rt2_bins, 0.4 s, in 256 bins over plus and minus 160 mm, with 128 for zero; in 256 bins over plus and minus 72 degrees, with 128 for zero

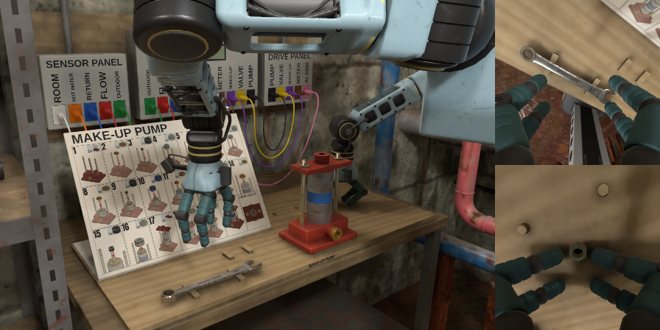R 439 -267 11, -1 0 -100, -61 -79 0, 25, tips 18 -21 109, 19 21 109, -19 21 109, -19 -21 109. L 439 238 122, 1 -1 -100, 29 -96 1, 68, tips 18 43 131, 19 -42 131, -19 -42 131, -19 42 131. Base. Camera -110 757 464, 63 -73 -28, -76 -65 0

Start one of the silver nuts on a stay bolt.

0 128 128 128 128 128 128 210 128 132 128 128 124 128 128 124 128 128 132 128 128 128 128 128 128 128 99 128 128 128 128 128 128 128 128 128 128 128 128 128 128 128
